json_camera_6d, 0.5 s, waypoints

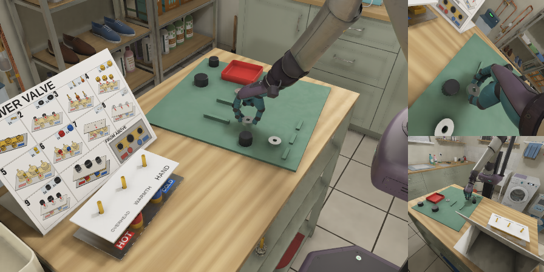R 133 -54 1089, 0 77 64, -90 -28 34, 28, tips 15 24 124, 24 67 125, 6 68 125, -10 40 61, -21 40 55. Base. Camera 1577, 0 -77 -64
{"arm": {"position": [0.133, -0.054, 1.089], "rotation": [-0.439, 0.575, -0.691, -0.898, -0.279, 0.339], "gripper": 0.028, "thumb": [0.015, 0.024, 0.124], "index": [0.024, 0.067, 0.125], "middle": [0.006, 0.068, 0.125], "ring": [-0.010, 0.040, 0.061], "little": [-0.021, 0.040, 0.055]}, "base": [0.000, 0.000, 0.000]}

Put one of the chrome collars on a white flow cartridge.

{"arm": {"position": [0.043, -0.022, 1.001], "rotation": [-0.419, 0.581, -0.697, -0.908, -0.265, 0.324], "gripper": 0.014, "thumb": [0.017, 0.044, 0.118], "index": [0.022, 0.058, 0.123], "middle": [0.006, 0.057, 0.122], "ring": [-0.010, 0.041, 0.057], "little": [-0.021, 0.040, 0.052]}, "base": [0.000, 0.000, 0.000]}
